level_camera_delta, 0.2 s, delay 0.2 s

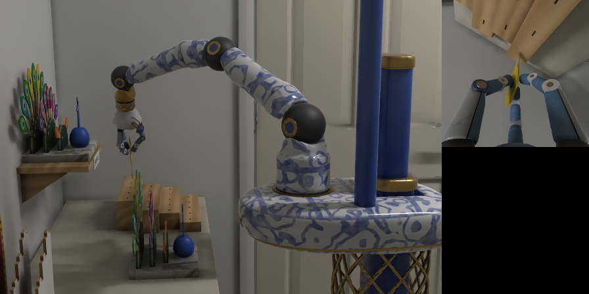R -300 422 2048, -2 93 36, -100 1 -8, 15, tips 0 -14 147, 14 8 146, -14 8 147. Base. Camera 1394, 0 20 98, 100 1 0

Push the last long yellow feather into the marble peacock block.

R501507500500500500489t500502500i494496500m506496500
